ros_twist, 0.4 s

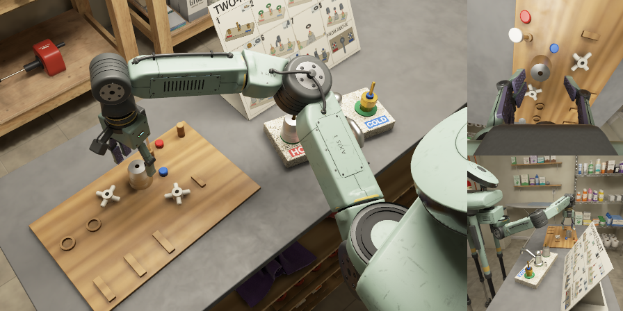R 747 119 98, -1 0 -100, -99 -12 1, 70. Base. Camera 172 435 943, 40 -44 -80, -75 -66 -1

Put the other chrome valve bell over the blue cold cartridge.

twist: {linear: {x: 0.014, y: -0.002, z: -0.004}, angular: {x: -0.01, y: 0.00, z: 0.02}}
gripper: {position: 0.070}
cmd_vel: {linear: {x: 0.000, y: 0.000}, angular: {z: 0.000}}
